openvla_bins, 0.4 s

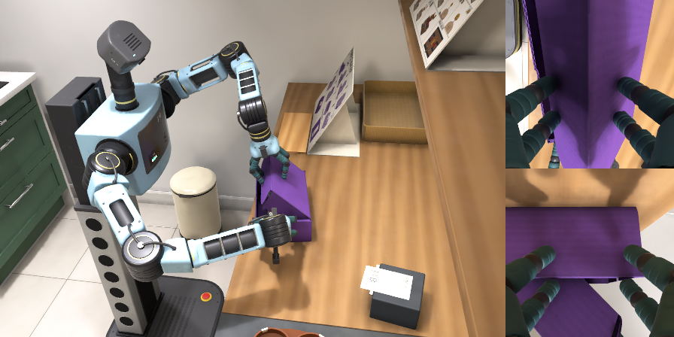R 62 163 1324, 4 7 100, -100 4 4, 60, tips 18 -38 131, 19 38 131, -19 38 131, -19 -38 131. L 61 16 1390, 27 79 55, 96 -21 -17, 52, tips 18 32 131, 19 -36 131, -19 -36 131, -19 31 131. Base. Camera 1838, -6 -82 -58

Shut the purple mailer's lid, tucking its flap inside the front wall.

128 128 128 128 128 128 136 128 128 128 128 128 128 128 128 128 128 129 128 120 142 138 127 153 94 75 128 128 128 128 128 128 128 128 128 128 128 128 128 128 128
